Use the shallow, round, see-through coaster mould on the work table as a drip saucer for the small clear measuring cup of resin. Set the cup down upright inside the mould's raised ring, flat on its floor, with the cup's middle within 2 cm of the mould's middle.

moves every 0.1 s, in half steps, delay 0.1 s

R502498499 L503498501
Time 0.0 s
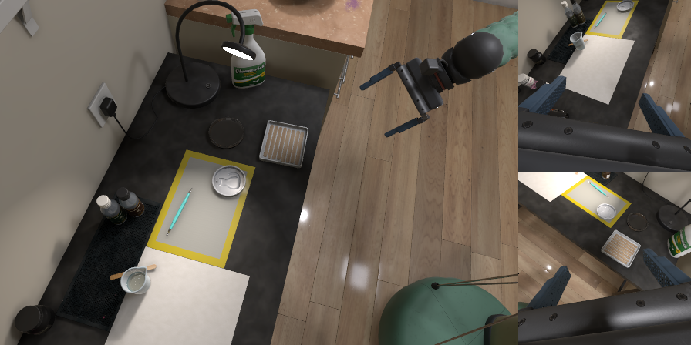C564 R572668367427567486454468583110e715661441 L493672199475561575592539499110e601689091

R493500493 L502496499
R479504482
R457510466497502499500
R436514451496504500500
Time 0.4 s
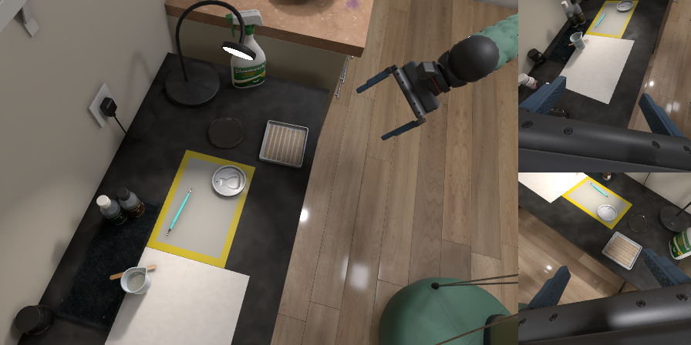C564 R569669364427567486454468583110e711665440 L493672199475561575592539499110e601688091

R420518442494504499500 L502498499
R417520437494504499500
R415520433493506500500
R416520430493506500500 L504496500
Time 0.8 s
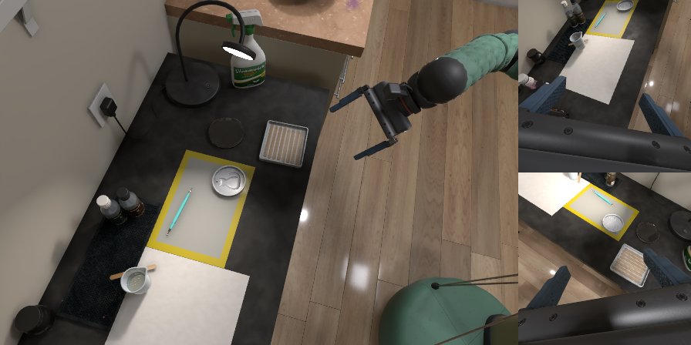C564 R552673352428567485457473586110e687685433 L493672199475562575592539499110e601688091

R415520433493506500500
R415520438493506500500
R415520438490508499500
R417520437490508499500
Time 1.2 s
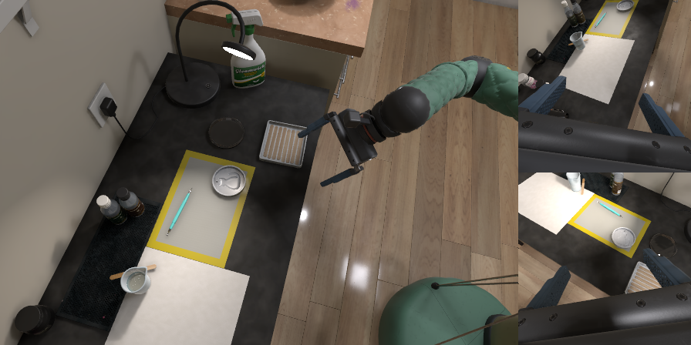C564 R534678339427567485460478589110e662698420 L493672199475561575592539499110e601688090

R416520435490508499500
R418520438492506498500
R414518436490506499500
R417518439491508501500
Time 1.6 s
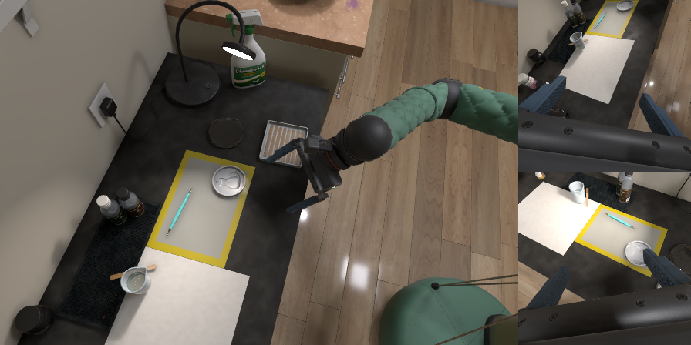C564 R516683325428567484464484592110e643705406 L493672199475561575592539499110e601688090

R417520439491508501500
R414520436490506499500
R414520436490506499500
R414520436492506498500 L503496501
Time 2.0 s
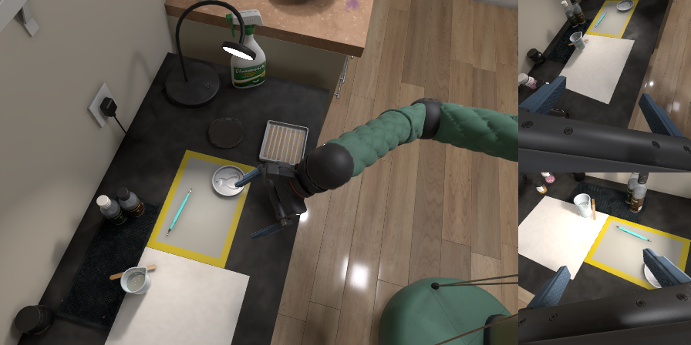C564 R498688311428567483469491595110e628709391 L493672199475561575592539499110e601688090

R415520438493506500500
R416520442493506500500
R414526443493506500500
R413528444493506500500
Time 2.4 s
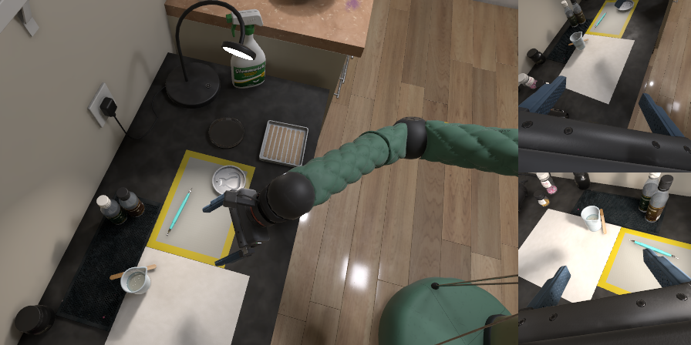C564 R479693298428567482473496596110e615709376 L493672199475561575592539499110e601688090

R415534448
R412538451496504500500
R422540462
R435542472
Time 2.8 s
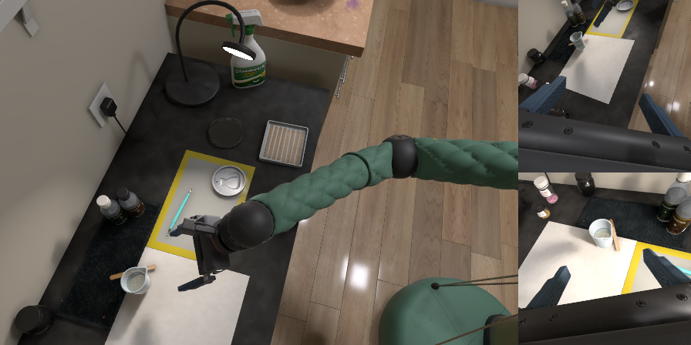C564 R461701287428567482476500597110e603707360 L493672199475561575592539499110e601688090

R449534483
R464524492
R480514498
hold
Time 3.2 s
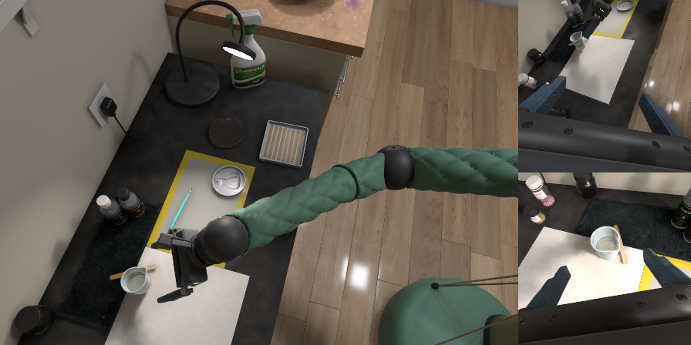C564 R451708283428567482476500597110e598705351 L493672199475561575592539499110e601688090

hold
hold
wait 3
R505494504
hold
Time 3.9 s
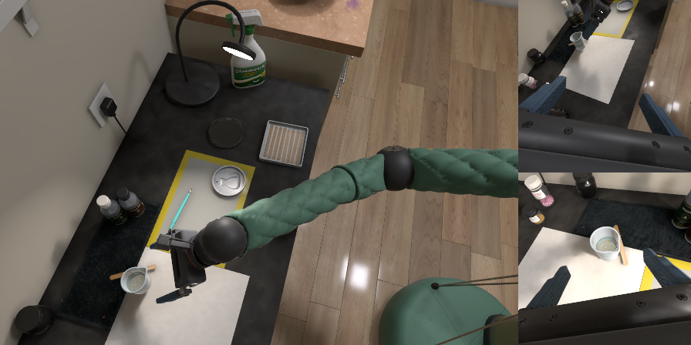C564 R450708283428566482476500597110e598705350 L493672199475561575592539499110e601688090

hold
hold
R487508499
R471522495498498501492
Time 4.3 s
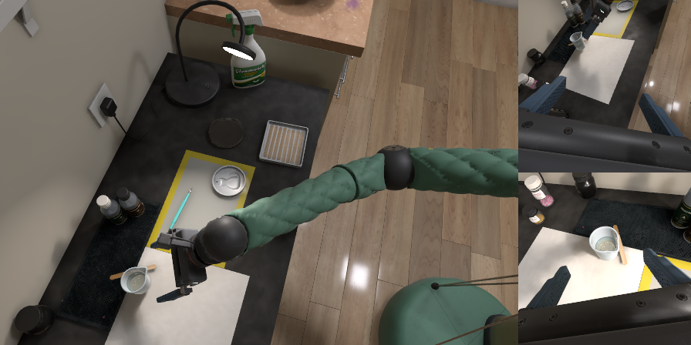C564 R451708283428566482476500597110e598705351 L493672199475561575592539499110e601688090

R451540491
R440550488501498502484
R441548485501498502500 L503496501
R449538487501498502492
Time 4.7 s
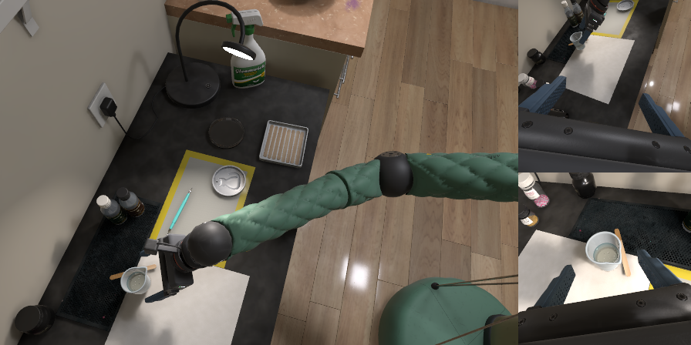C564 R441716281428566481475500597094e594703344 L493672199475561575592539499110e601688090

R463528490
R477518493498500501500
R488506500
L504496502
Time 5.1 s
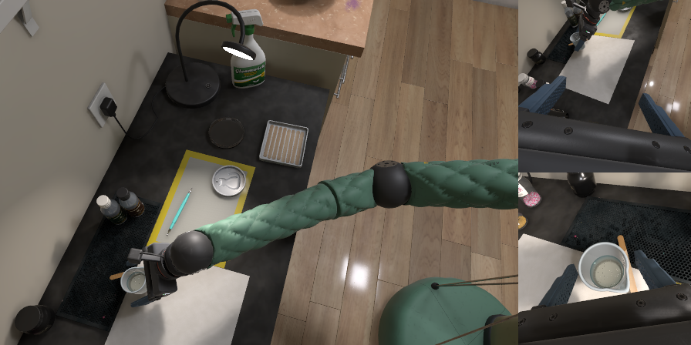C564 R432724279428566480474500596086e590700336 L493672199475561575592539499110e601688090

hold
R503496501500500500462
hold
hold
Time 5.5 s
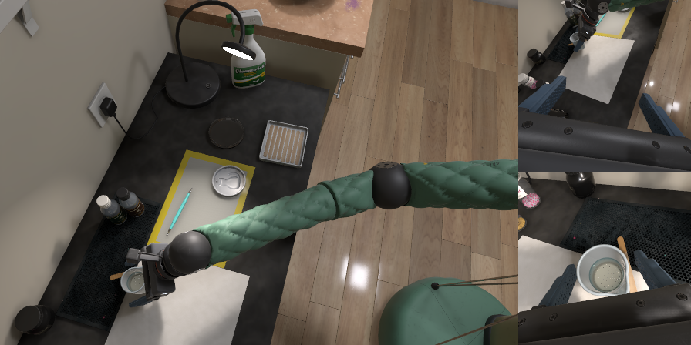C564 R432724279427566480474500597086e590700336 L493672199475561575592539499110e601688090

R503496501
hold
hold
hold
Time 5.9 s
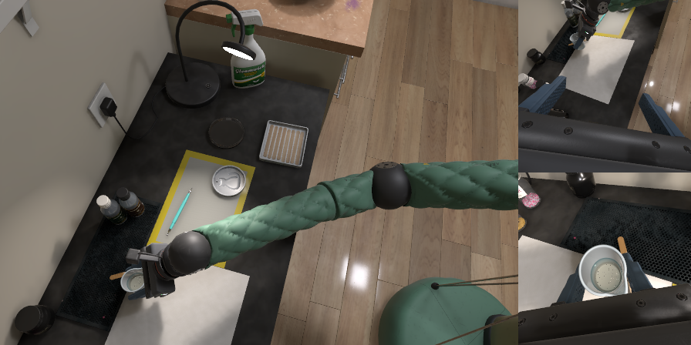C564 R432724279428566480474500597051e590700336 L493672199475561575592539499110e601688090

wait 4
R503494498
hold
hold
hold
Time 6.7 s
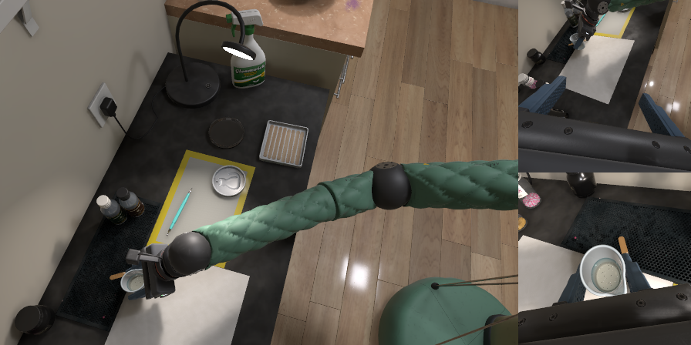C564 R432724278428566480474500597049e590700335 L493672199475561575592539499110e601688090

R502484503
R502470503
R506452506
R509442511
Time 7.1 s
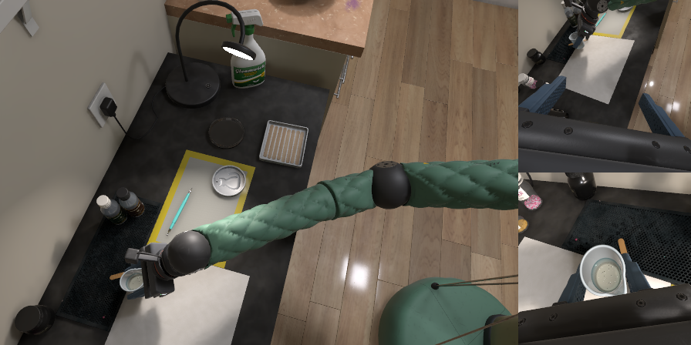C564 R432721279427566480474500597049e589699336 L493672199475561575592539499110e601688090

R512440519500502500500
R513450525e495488503
R509470518
hold
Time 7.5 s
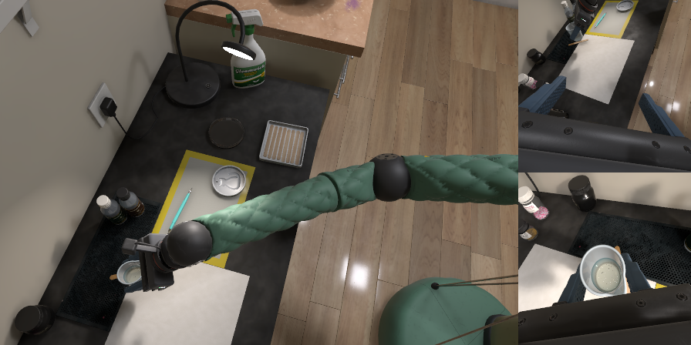C564 R433711282427566481475500597049e589696340 L493672199475561575592539499110e601688090

hold
hold
R512496516501500502500
R522496535501502502500
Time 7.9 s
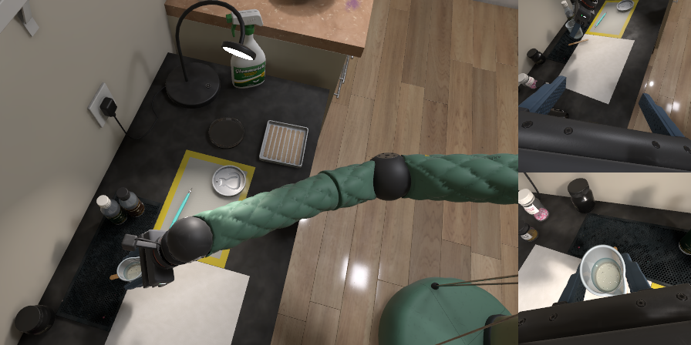C564 R434710282427566481475500597049e589696340 L493672199475561575592539499110e601688090

R536496560500504500500
R545496575500506500500
R552496590500508500500
R557498601500510500500
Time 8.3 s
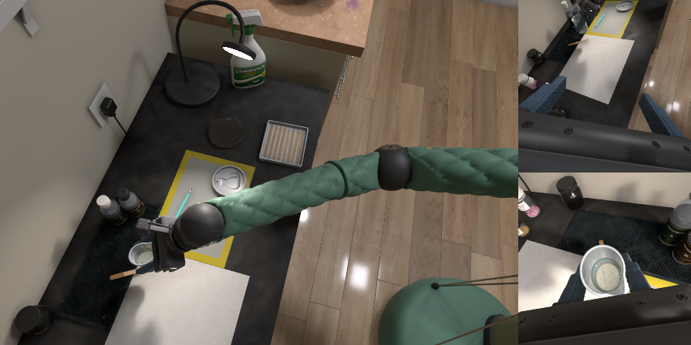C564 R440710293427566483477500597049e595700350 L493672199475561575592539499110e601688090

R557498601500512500500
R560498602500514500500
R560498602500514500500e550526556
R558496603500514500500
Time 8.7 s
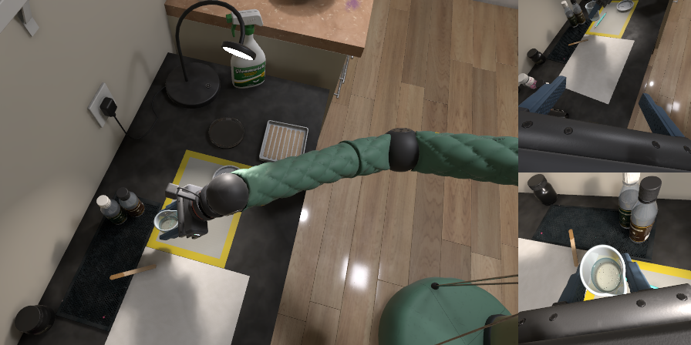C564 R451710313426566490486499599049e606706366 L493672199475561575592539499110e601688090

R557498601500514500500
R558496603500514500500
R561498603500514500500
R561498603500514500500
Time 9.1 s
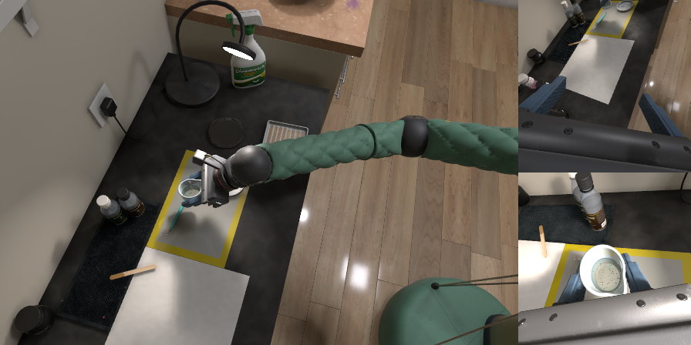C564 R463710334425566497495499600049e618710379 L493672199475561575592539499110e601688090

R561498603500512500500
R558498598500510500500
R552498593500510500500
R547498582500508500500
